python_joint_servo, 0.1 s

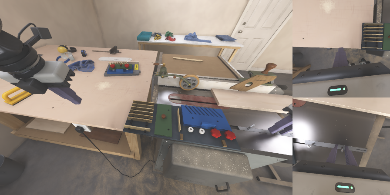R joints 68 87 -71 77 90 -86 -1, 376 -624 939, 0 0 -100, -16 -99 0, 30. L joints 97 64 -69 127 93 -102 63, 408 260 1113, 31 0 -95, 0 -100 0, 0. Torso joints 401. Base. Head 0 44. Camera 152 0 1374, 72 0 -69, 0 -100 0
right.servo_j([1.180, 1.517, -1.246, 1.338, 1.565, -1.503, -0.024])
right.gripper.move(0.030)
left.servo_j([1.698, 1.115, -1.204, 2.212, 1.625, -1.776, 1.092])
left.gripper.move(0.000)
torso.move(0.401)
base.move(0.000, 0.000, 0.000)
head.move(-0.001, 0.767)

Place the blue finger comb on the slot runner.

right.servo_j([1.191, 1.520, -1.235, 1.343, 1.560, -1.523, -0.021])
left.servo_j([1.698, 1.116, -1.204, 2.213, 1.625, -1.775, 1.092])
head.move(0.001, 0.767)
